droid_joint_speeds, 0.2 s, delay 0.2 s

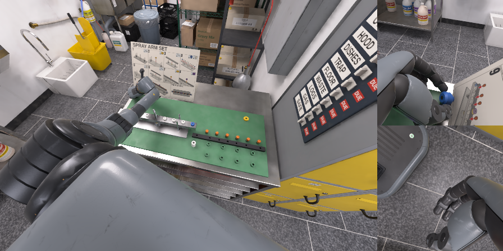R joints -37 12 -8 78 11 -55 -5, 13 -337 641, -78 0 -62, 62 1 -78, 32, tips 17 23 124, 26 71 125, 6 71 124, -15 71 121. L joints 19 35 -5 48 -9 -68 153, 526 680 902, 50 36 -79, 72 -68 14, 9, tips 17 -28 123, 25 -65 125, 6 -44 75, -13 -40 67. Torso joints 818. Base. Head 31 57. Camera 110 35 1559, 46 27 -84, 51 -86 0

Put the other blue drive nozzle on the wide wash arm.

[0.00, 0.00, 0.00, 0.00, 0.00, 0.00, 0.00, 0.68, 0.000, 0.000, 0.000, 0.000, 0.000, 0.000, 0.000, 0.000, 0.000, 0.000, 0.000, 0.000, 0.00, 0.00, 0.00, -0.01, 0.00, 0.00, 0.00, 1.00, 0.004, -0.042, -0.014, -0.001, 0.029, -0.015, 0.000, 0.000, -0.009, 0.000, 0.000, -0.010, 0.000, 0.000, 0.000, 0.00, 0.00, 0.00]
